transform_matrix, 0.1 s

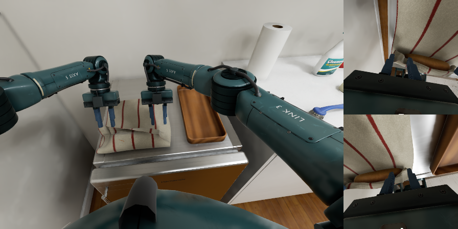R 505 -23 905, -48 3 -87, -5 -100 0, 35. L 517 172 909, -46 3 -89, -6 -100 -1, 35. Base. Head -9 46. Camera 109 -12 1352, 68 -11 -72, -15 -99 0
right matrix: 0.874 -0.054 -0.483 0.505 -0.045 -0.999 0.030 -0.023 -0.484 -0.005 -0.875 0.905; gripper: 0.035
left matrix: 0.884 -0.057 -0.464 0.517 -0.046 -0.998 0.034 0.172 -0.465 -0.009 -0.885 0.909; gripper: 0.035
base: 0.000 0.000 0.000
head: -0.153 0.805

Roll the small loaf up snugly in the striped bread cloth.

right matrix: 0.917 -0.053 -0.396 0.514 -0.046 -0.999 0.029 -0.024 -0.397 -0.008 -0.918 0.915
left matrix: 0.925 -0.056 -0.376 0.526 -0.049 -0.998 0.029 0.171 -0.377 -0.008 -0.926 0.919
head: -0.150 0.804
